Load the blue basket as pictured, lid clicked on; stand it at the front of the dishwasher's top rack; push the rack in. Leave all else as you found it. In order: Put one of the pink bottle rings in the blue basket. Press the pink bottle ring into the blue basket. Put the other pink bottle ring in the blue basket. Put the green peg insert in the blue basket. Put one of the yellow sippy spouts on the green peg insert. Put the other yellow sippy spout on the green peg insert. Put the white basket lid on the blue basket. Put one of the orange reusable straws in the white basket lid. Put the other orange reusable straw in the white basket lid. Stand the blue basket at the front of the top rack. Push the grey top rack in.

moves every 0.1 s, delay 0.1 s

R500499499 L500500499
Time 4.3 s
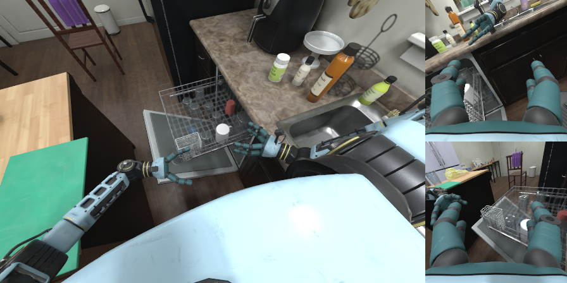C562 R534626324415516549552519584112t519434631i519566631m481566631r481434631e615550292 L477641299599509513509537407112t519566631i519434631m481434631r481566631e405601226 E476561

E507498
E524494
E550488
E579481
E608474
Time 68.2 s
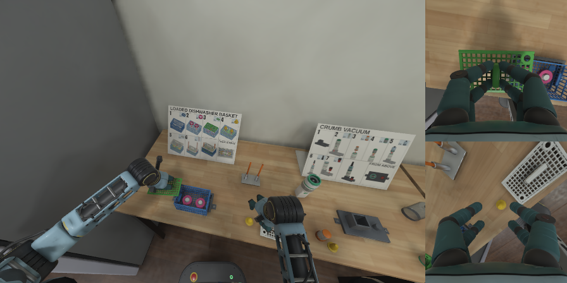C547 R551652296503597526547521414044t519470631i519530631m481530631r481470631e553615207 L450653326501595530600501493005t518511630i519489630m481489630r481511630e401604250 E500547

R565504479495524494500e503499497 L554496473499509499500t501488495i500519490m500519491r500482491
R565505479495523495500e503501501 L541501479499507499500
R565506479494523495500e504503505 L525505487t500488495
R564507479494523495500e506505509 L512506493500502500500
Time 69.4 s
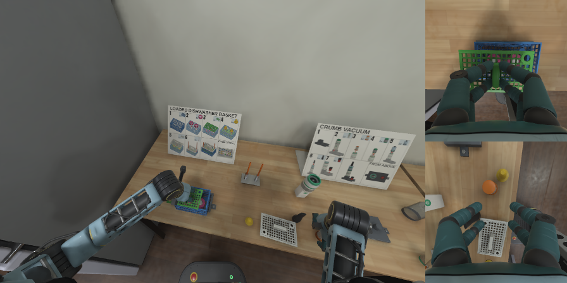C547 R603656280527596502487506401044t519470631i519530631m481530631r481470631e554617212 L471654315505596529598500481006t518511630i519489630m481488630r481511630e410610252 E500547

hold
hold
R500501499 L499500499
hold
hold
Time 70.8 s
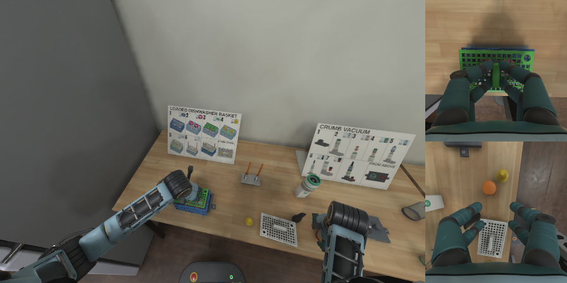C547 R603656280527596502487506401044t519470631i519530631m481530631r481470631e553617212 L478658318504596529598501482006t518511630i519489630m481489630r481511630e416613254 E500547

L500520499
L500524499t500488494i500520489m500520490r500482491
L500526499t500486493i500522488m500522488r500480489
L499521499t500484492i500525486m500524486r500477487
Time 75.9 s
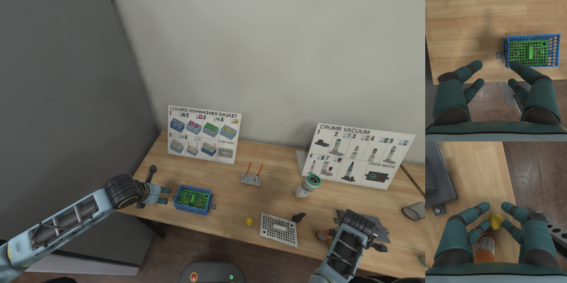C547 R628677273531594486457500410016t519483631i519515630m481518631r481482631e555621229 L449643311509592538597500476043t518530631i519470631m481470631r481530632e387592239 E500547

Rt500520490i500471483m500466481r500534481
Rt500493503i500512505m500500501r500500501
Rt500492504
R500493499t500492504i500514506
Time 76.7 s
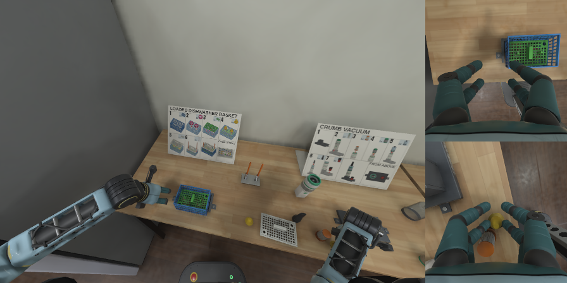C547 R628670273531594486457500410016t519484631i519516631m481518632r481482632e555621228 L449643311509592538597500476043t518530631i519470631m481470631r481530632e387592239 E500547

R477457510499485500500m500497499r500503499
R463472517499475500500m500496499r500504499
R453485522499468500500e490494471
R446493524500464501500e497492463
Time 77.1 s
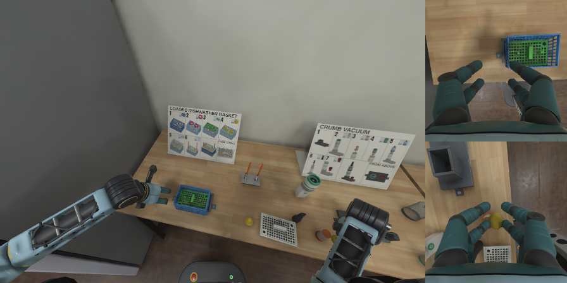C547 R620656277534594491475500403016t519484631i519516631m481518632r481482632e553621226 L449643311509592538597500476043t518530631i519470631m481470631r481530632e387592239 E500547

R443498525500462501500r500505499e500492464
R442499524500462502500m500495498r500505498e499492470
R442499524500462502500e499493477
R442499524500462501500r500505498e502493481
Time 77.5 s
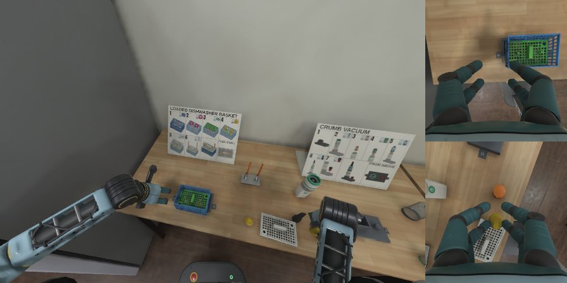C547 R601655286535594506518499402016t519484631i519516631m481517632r481483631e552618215 L449643312509592538597500476043t518530631i519470631m481470631r481530632e387592239 E500547

R442499524501462501500e505495484
R442499523501462501500m500495498e508496488
R442499522500462502500m500494498r500506498e510498493
R442498521500462502500e512500498
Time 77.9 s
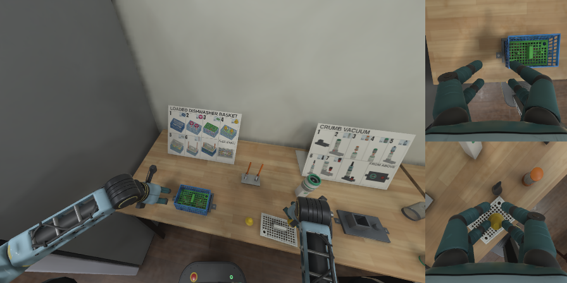C547 R582654294529594520558499418016t519484631i519516631m481517631r481483631e553616209 L449643311509592538597500476043t518530631i519470631m481470631r481530632e387592239 E500547

R441498521500461501500e514502503
R441499520501461501500e514504507
R441499519500461501500m500493498e513506512
R441498518500462501500r500506498e512507516
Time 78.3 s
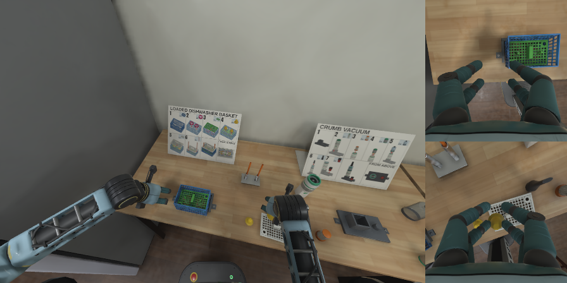C547 R561654301518594530587499451016t519484631i519516631m481517631r481483631e557617210 L449643311509592538597500476043t518530631i519470631m481470631r481530632e387592239 E500547

R440498517500462501500e510507520
R440498516501462501500r500507498e508507524
R440498515500462502500m500493498e505507527
R440498515500461502500e503507531
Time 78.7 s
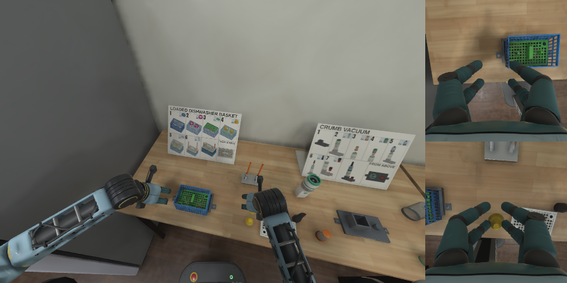C547 R541653307504594534600499493016t519484631i519516631m481517631r481483631e561619216 L449643311509592538597500476043t518530631i519470631m481470631r481530632e387592239 E500547

R440498514500461502500m500492498e500506534
R439498514500461501500e497505537
R439497513501462501500r500508498
R439497512500462501500
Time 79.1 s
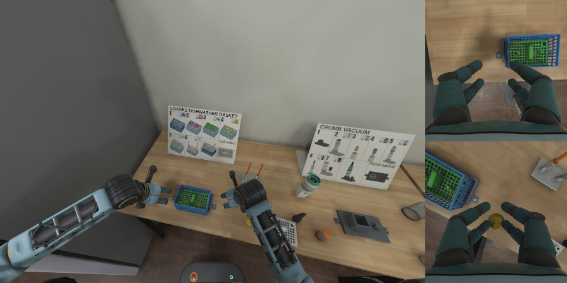C547 R520653312488594531593499537016t519484631i519516631m481517631r481483631e561621227 L449643311509592538597500476043t518530631i519470631m481470631r481530632e387592239 E500547

R439497511500462501500
R439497511500461501500
R439497511500461502500m500491497
R446499509500466502500
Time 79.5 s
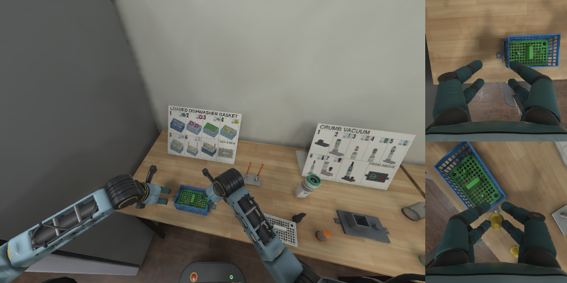C547 R499652315476594523568499573016t519484631i519516631m481517631r481483631e556621241 L449643311509592538597500476043t518530631i519470631m481470631r481530632e387592239 E500547

R459503507501474502500
R475506504501484501500r500509497
R488507501501491501500
R496505500
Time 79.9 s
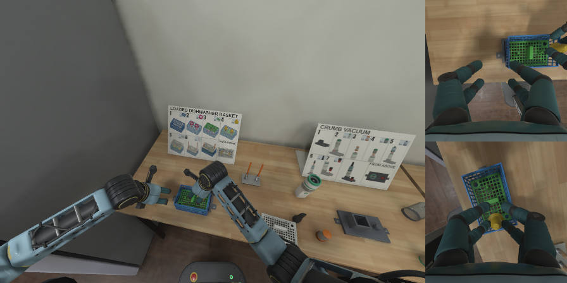C547 R485654317470594515545500589016t519484631i519516631m481517631r481483631e551619251 L449643311509592538597500476043t518530631i519470631m481470631r481530632e388592239 E500547

R500502499500499501500
Rm500490497
hold
hold
R501509500m500490496
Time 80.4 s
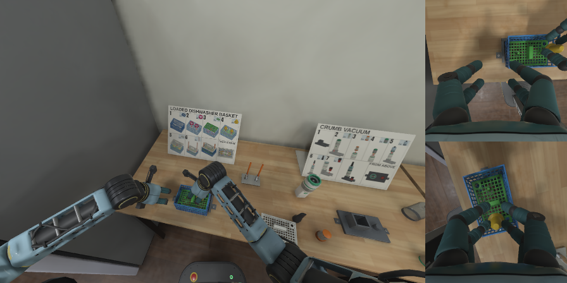C547 R485655318469594514543500590016t519484631i519516631m481517631r481483631e550618252 L449643311509592538597500476043t518530631i519470631m481470631r481530632e387592239 E500547

R502518500r500510497
R502525500
R502525499
R501522499
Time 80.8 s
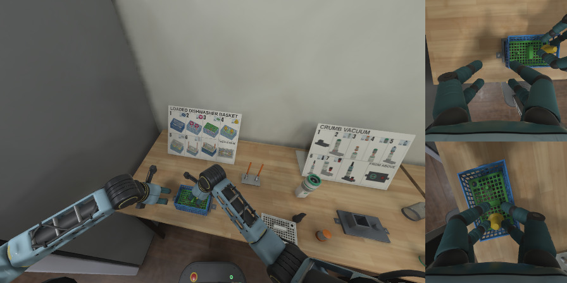C547 R485661318469594514543500590016t519484631i519516631m481516631r481483632e550619252 L449643311509592538597500476043t518530631i519470631m481470631r481530632e387592239 E500547

R501517498r500510496
R501511499
R501506499r500511496
R501503499
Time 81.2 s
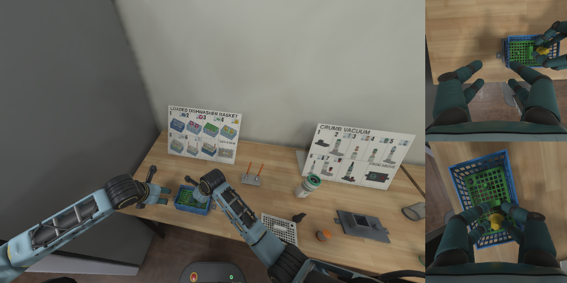C547 R485666318469594514543500590016t519484631i519516631m481517631r481483631e551619251 L449643311509592538597500476043t518530631i519470631m481470631r481530632e387592239 E500547

hold
Rm500489496
hold
R501499499
Rr500511496
hold
hold
R501499499
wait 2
Rt500495500i500505500m500494497r500506497
Rm500495497r500505497
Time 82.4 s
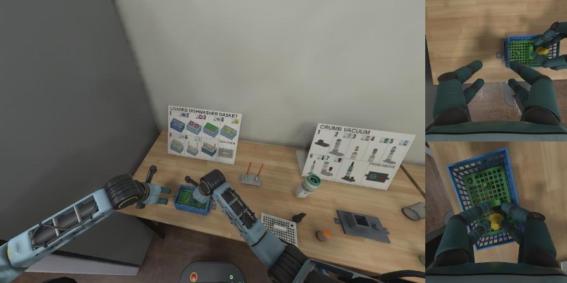C547 R485667318469594515543500590016t519484631i519516631m481517631r481483631e551619251 L449643311509592538597500476043t518530631i519470631m481470631r481530632e387592239 E500547

R501499499t500496500m500496497r500504497
Rm500496497r500504497
Rm500497498r500503498
Rm500498499r500502499
